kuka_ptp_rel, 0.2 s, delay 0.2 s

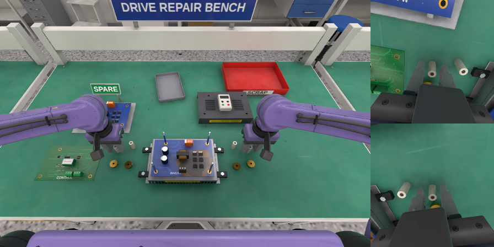R joints 115 65 55 130 -63 -88 87, 388 -231 30, 0 0 -100, 0 -100 0, 32. L joints 118 68 51 130 -64 -88 84, 389 249 29, 0 0 -100, -1 -100 0, 32. Torso joints 718. Base. Head 0 56. Camera 122 0 572, 57 0 -82, 0 -100 0

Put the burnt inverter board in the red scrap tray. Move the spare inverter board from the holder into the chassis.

R: PTP_REL {A1 3.66, A2 0.82, A3 1.53, A4 0.53, A5 5.62, A6 -4.23, A7 0.91}
L: PTP_REL {A1 3.94, A2 0.73, A3 0.98, A4 0.35, A5 5.38, A6 -4.11, A7 0.70}
